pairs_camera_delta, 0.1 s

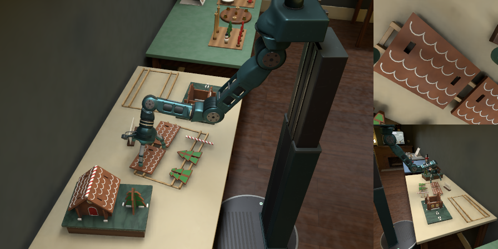R -183 111 1649, -7 64 77, 21 -74 64, 146, tips 0 -81 153, 70 40 153, -70 40 153. Base. Camera 1284, 0 -74 -68

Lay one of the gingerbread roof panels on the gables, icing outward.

position x=+1 y=+10 z=+1 rotation rx=-5.4 ry=+6.0 rz=+3.4 thumb thumb_x=+0 thumb_y=+0 thumb_z=+0 index index_x=+0 index_y=+0 index_z=+0 middle middle_x=+0 middle_y=+0 middle_z=+0 | base forward=+0 left=+0 turn_left=+0.0
